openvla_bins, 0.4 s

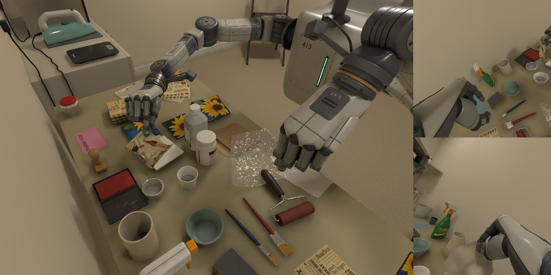R -151 -15 627, 0 99 -10, -29 -10 -95, 0, tips 13 39 125, 17 51 125, 6 43 69, -10 41 62, -21 40 56. L 143 37 416, -2 70 71, 82 -40 41, 14, tips 15 -26 124, 15 -67 126, 6 -44 74, -10 -40 66, -21 -39 60. Camera 1335, 0 -73 -68

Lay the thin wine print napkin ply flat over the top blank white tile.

129 134 135 129 128 130 1 128 128 128 128 128 128 128 128 128 128 128 128 128 128 128 128 128 128 128 128 128 39 128 128 128 128 128 128 128 128 128 128 128 128 128 128 128
